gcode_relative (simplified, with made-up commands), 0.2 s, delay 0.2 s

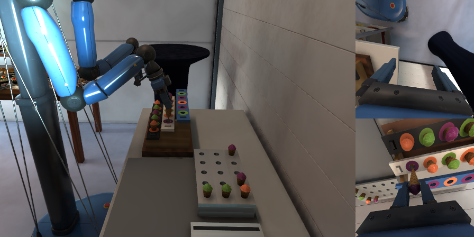R 488 -79 217, 39 1 -92, -1 100 1, 31. L 282 442 148, 15 1 -99, 0 100 1, 94. Base. Camera 540 -1088 638, -1 90 -44, 100 2 1

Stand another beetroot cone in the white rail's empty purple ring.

T1 G91 G1 X0.2 Y-0.3 Z-20.6 A0.0 B0.0 C0.0 S30.1
